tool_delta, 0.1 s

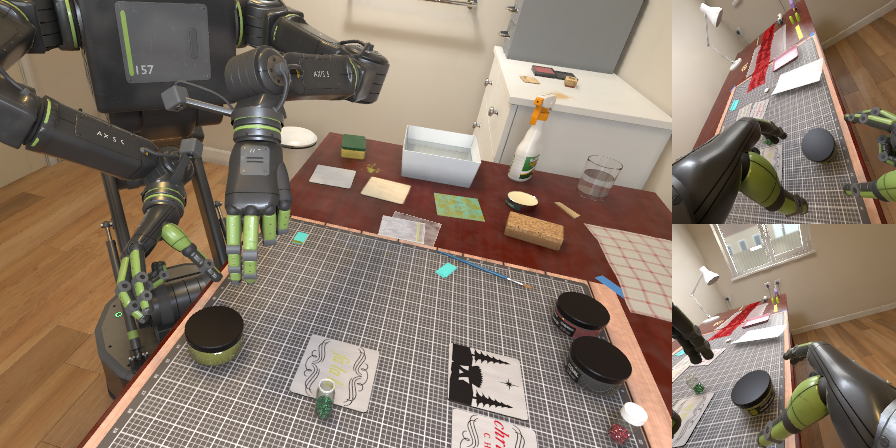R -174 423 459, 63 56 -54, -57 -13 -81, 96, tips 15 -13 123, 24 105 124, 6 107 126, -10 40 66, -22 39 60. L -85 345 462, 1 100 -1, -12 1 99, 88, tips 15 5 124, 24 -98 126, 6 -99 125, -10 -41 66, -21 -39 60. Camera 479, 5 54 84, 100 -10 0

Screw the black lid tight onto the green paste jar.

R503502479500500500500t500501500i500500500m500500500r500500500l500500499 L492510488499500500501t500500500m500500500r500500500l500500500
